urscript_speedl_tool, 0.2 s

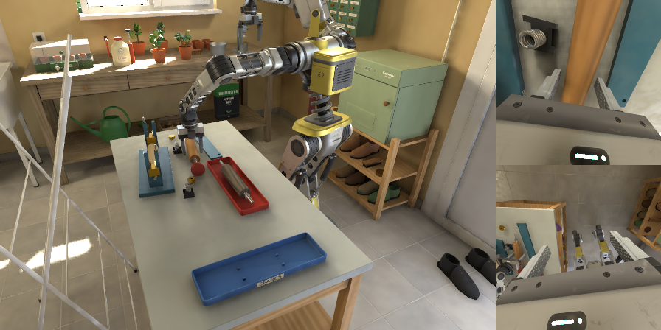R 13 308 1770, 0 100 0, 76 0 64, 110. L -244 695 1291, 1 100 -2, 96 0 27, 63. Base. Camera 720, 0 51 86, 100 0 0

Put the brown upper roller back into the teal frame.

speedl(in_tool([0.000, 0.000, 0.000, 0.00, 0.00, 0.00]), a=5) # right
rq_move(0) # right
speedl(in_tool([0.000, -0.002, 0.001, 0.00, 0.00, 0.00]), a=5) # left
rq_move(176) # left
set_base([0.000, 0.000, 0.00])
